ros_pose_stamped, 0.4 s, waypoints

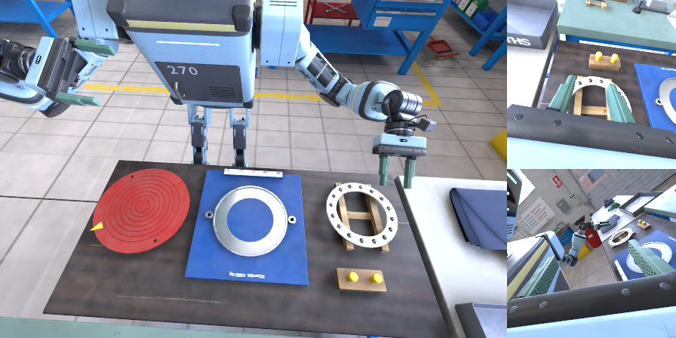R 360 -135 391, 5 100 -7, 92 -7 -39, 110. L 442 567 175, 86 -6 -50, -10 -99 -5, 48. Base. Camera 773 209 670, -57 -2 -82, -6 100 2
right_pose: {position: {x: 0.3597, y: -0.1345, z: 0.3907}, orientation: {x: -0.620, y: -0.387, z: -0.389, w: 0.560}}
right_gripper: {position: 0.1100}
left_pose: {position: {x: 0.4418, y: 0.5672, z: 0.1753}, orientation: {x: 0.866, y: -0.055, z: 0.498, w: 0.004}}
left_gripper: {position: 0.0483}
base: {forward: 0.0000, left: 0.0000, turn_left: 0.000}

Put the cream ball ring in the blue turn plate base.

left_pose: {position: {x: 0.4488, y: 0.6248, z: 0.0741}, orientation: {x: 0.912, y: -0.005, z: 0.411, w: -0.004}}
left_gripper: {position: 0.0487}
base: {forward: -0.0001, left: 0.0001, turn_left: 0.000}
